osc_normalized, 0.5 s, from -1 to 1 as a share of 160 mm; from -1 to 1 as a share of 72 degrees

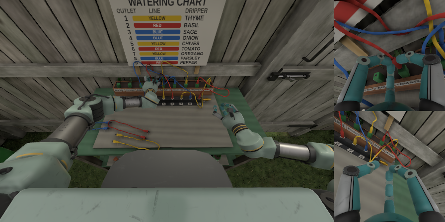R 480 -301 162, 97 10 -23, 10 -99 0, 17, tips 0 -34 147, 8 3 147, -7 3 146. L 739 118 144, 98 15 -15, 14 -99 -3, 7, tips 0 25 131, 5 1 132, -5 1 132. Base. Head 0 53. Camera 99 -2 631, 60 0 -80, 0 -100 0

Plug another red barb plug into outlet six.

[0.000, 0.000, 0.000, 0.000, 0.000, 0.000, 0.77, 0.000, 0.000, 0.000, 0.000, 0.000, 0.000, 0.000, 0.000, 0.000, 0.002, -0.001, -0.015, 0.000, 0.000, 0.000, 0.70, 0.000, 0.000, 0.000, 0.000, 0.000, 0.000, 0.000, 0.000, 0.000, 0.000, 0.000, 0.000, 0.000, 0.000]
